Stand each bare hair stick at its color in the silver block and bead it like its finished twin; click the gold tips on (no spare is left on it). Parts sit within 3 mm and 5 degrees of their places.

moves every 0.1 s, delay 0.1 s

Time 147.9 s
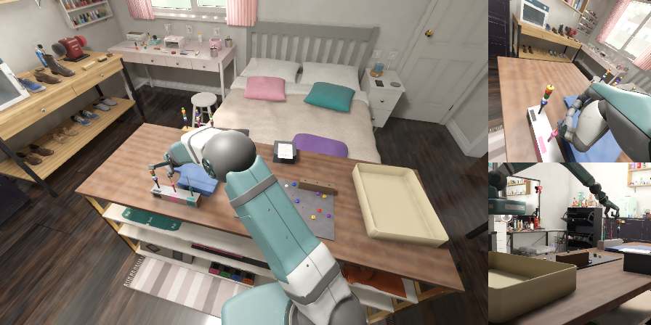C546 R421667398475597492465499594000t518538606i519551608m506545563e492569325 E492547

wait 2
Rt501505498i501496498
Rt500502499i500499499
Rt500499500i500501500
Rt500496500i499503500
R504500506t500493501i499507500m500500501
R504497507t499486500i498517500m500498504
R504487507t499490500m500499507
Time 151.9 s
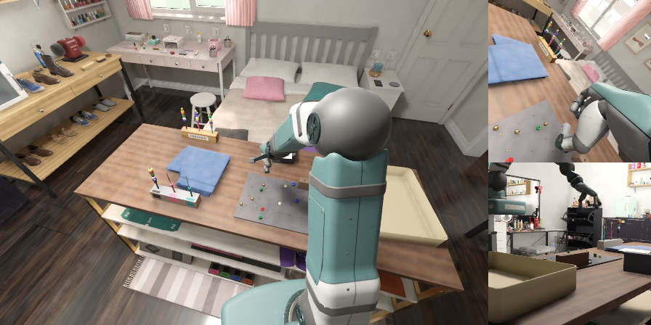C546 R521655397500600500489500599016t517525606i517569608m506543574e533542312 E492547

hold
R499502501
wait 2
B500500502
B498500507
B495500516
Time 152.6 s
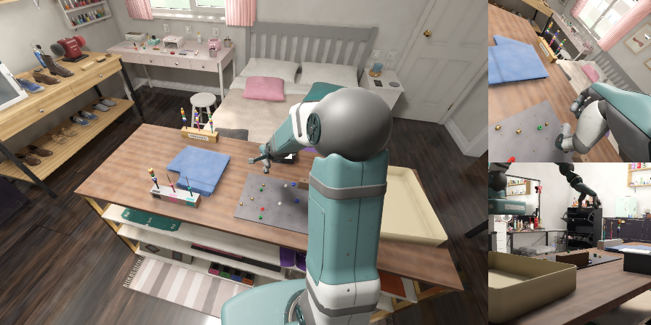C546 R520655397500600500489500599016t517525606i517569608m506543574e533542312 E492547

R499501501500500500500 B492500525
B490500533
B488500541
B486499549
R507499499 B484499557
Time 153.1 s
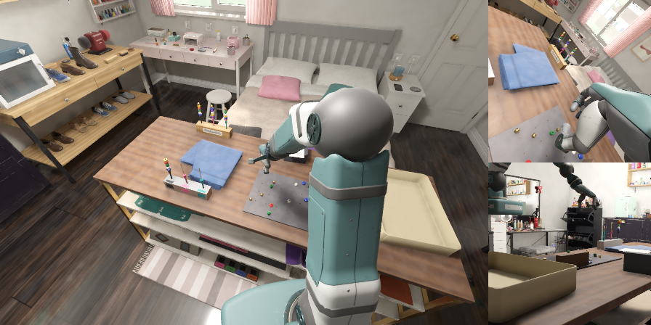C546 R522655395501600500489500599016t517525606i517569608m506543574e537541308 E492547

B482499562
B480499566
B477499571
R527499501 B475499574
B475499577
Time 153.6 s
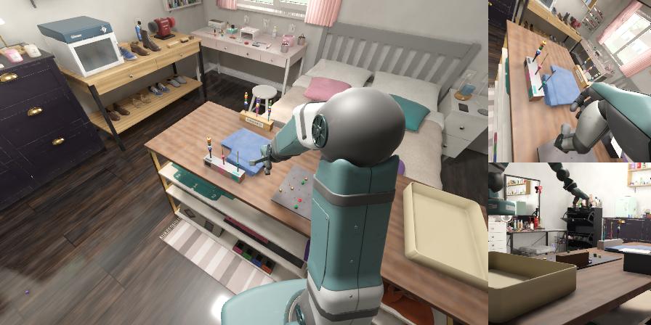C546 R524654392501600500490500599016t517525606i517569608m506543574e542539302 E492547

R519503505 B475499580
B474499582
B473499582
B473499582
B474499582
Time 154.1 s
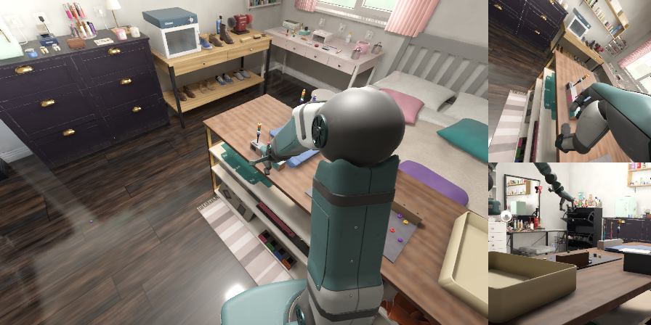C546 R525654391502600500490500599016t517525606i517569608m506543574e545539303 E492547

B475499580
B476499577
B477499574
B478500570
B479500564
